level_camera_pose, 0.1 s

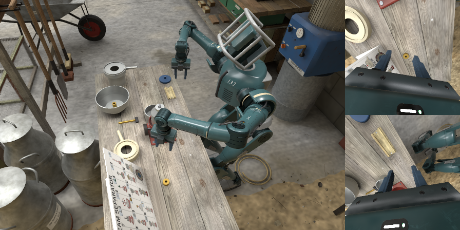R 58 927 1176, 1 100 -1, 100 -1 -9, 48. L -34 941 661, -1 100 1, 94 1 -33, 58. Base. Camera 1854, 1 74 68, 100 -1 0
R514732544501600499600499491048 L492735415499600501594501467058 B500500500

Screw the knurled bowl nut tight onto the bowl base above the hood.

L493746405499600500597501474058
